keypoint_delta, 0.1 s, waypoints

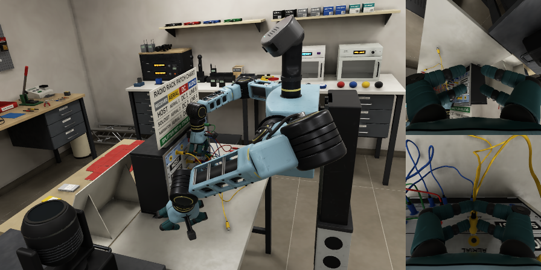R -65 615 1227, -2 100 1, -35 0 -94, 0, tips 19 -5 108, 19 6 108, -19 12 108, -19 -12 107. L -110 562 717, -17 84 52, -95 -1 -30, 21, tips 19 18 109, 19 -19 109, -19 -19 109, -19 19 109. Base. Camera 1607, -3 38 92, 100 8 0

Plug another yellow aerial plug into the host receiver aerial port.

R499500501504500502501500494t500505496i500490491m500489492r500511492 L500501500503499501495499499t500500500i500500500m500501500r500500500 B500500500
